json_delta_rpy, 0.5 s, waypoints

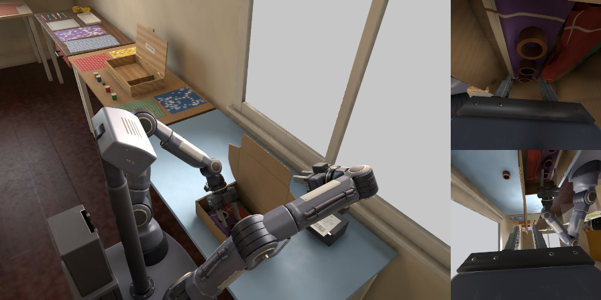R 485 -183 366, 1 82 -58, -100 1 0, 26. L 359 -7 58, -1 -67 -74, 100 -2 0, 54. Base. Camera -166 -624 1070, 48 61 -63, 80 -59 3

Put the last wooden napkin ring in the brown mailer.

{"right": {"position": {"x": 0.2, "y": 0.1, "z": -0.1}}, "left": {"position": {"x": 6.8, "y": 114.3, "z": 62.4}, "rotation": {"roll": -4.3, "pitch": -0.2, "yaw": 0.2}, "grip": 0.55}, "base": {"forward": 0.0, "left": -0.1, "turn_left": 0.0}}
